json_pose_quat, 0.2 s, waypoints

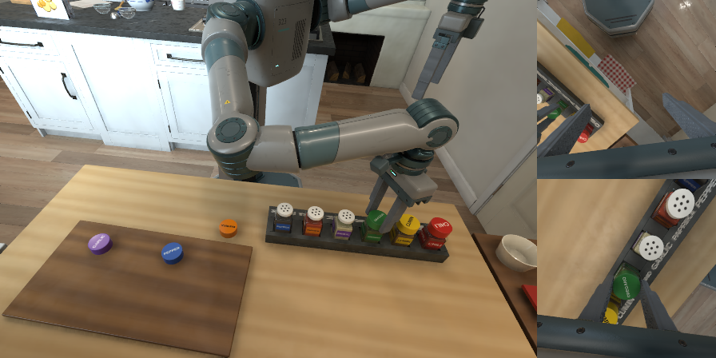R 657 -306 101, 0 0 -100, -86 52 0, 46. L 586 -17 318, 0 0 -100, 0 100 0, 128. Base. Camera 704 -799 593, -45 58 -68, 75 65 5
{"right": {"position": [0.657, -0.306, 0.101], "rotation": [0.000, -0.491, 0.871, 0.002], "gripper": 0.046}, "left": {"position": [0.586, -0.017, 0.318], "rotation": [0.001, 0.000, -1.000, -0.001], "gripper": 0.128}, "base": [0.000, 0.000, 0.000]}

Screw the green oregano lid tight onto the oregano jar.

{"right": {"position": [0.657, -0.306, 0.100], "rotation": [0.001, -0.489, 0.872, 0.002], "gripper": 0.036}}
